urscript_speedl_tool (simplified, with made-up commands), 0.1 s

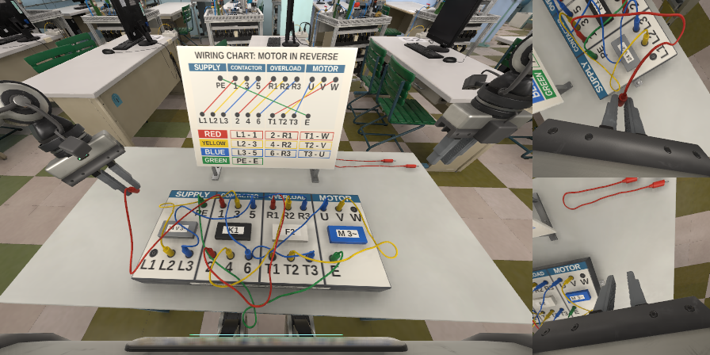R 400 283 295, 0 100 0, 100 0 0, 21. L -322 337 253, 34 94 -8, -70 19 -69, 12. Base. Head 0 50. Camera 498, 0 77 64, 100 0 0

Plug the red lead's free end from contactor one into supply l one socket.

right: speedl(in_tool([0.000, 0.000, 0.000, 0.00, 0.00, 0.00]), a=5)
right: rq_move(205)
left: speedl(in_tool([0.181, 0.099, 0.102, -0.13, 1.00, -0.35]), a=5)
left: rq_move(240)
set_base([0.000, 0.000, 0.00])
set_head([0.00, 0.00])
